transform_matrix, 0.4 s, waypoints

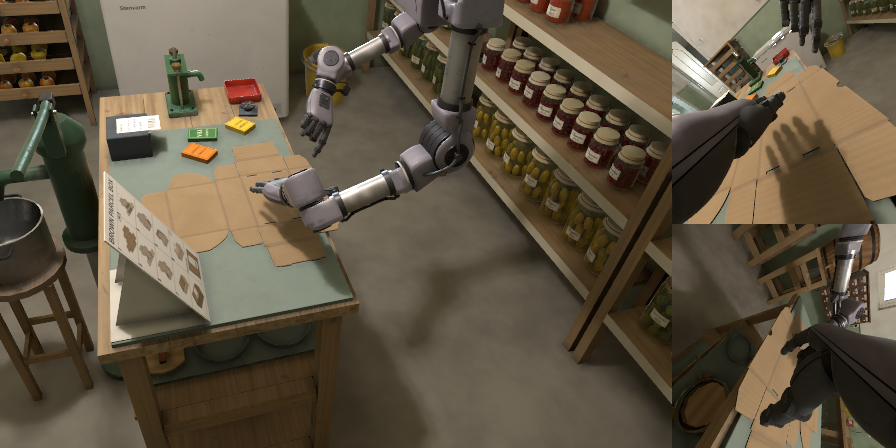R 223 -135 887, 51 -1 -86, 2 100 0, 57, tips 15 -2 125, 25 97 126, 5 44 74, -11 40 66, -27 38 59. L 340 90 835, 3 -14 -99, -17 97 -14, 22, tips 55 -104 74, 30 -142 98, 5 -140 114, -20 -144 99, -44 -123 85. Base. Camera 589 1114 1726, -26 -71 -66, -95 30 6
right matrix: -0.858 0.022 0.513 0.223 0.021 1.000 -0.007 -0.135 -0.513 0.004 -0.859 0.887; gripper: 0.057; thumb: 0.015 -0.002 0.125; index: 0.025 0.097 0.126; middle: 0.005 0.044 0.074; ring: -0.011 0.040 0.066; little: -0.027 0.038 0.059
left matrix: -0.985 -0.172 0.025 0.340 -0.174 0.975 -0.141 0.090 0.000 -0.143 -0.990 0.835; gripper: 0.022; thumb: 0.055 -0.104 0.074; index: 0.030 -0.142 0.098; middle: 0.005 -0.140 0.114; ring: -0.020 -0.144 0.099; little: -0.044 -0.123 0.085
base: 0.000 0.000 0.000

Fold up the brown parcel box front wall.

right matrix: -0.717 -0.007 0.697 0.213 -0.006 1.000 0.004 -0.102 -0.697 -0.001 -0.717 0.841; gripper: 0.047; thumb: 0.015 0.005 0.122; index: 0.025 0.089 0.125
left matrix: -0.994 -0.111 -0.014 0.359 -0.112 0.993 0.039 0.027 0.009 0.040 -0.999 0.896; gripper: 0.029; thumb: 0.056 -0.104 0.074; middle: 0.005 -0.154 0.102; ring: -0.020 -0.144 0.097
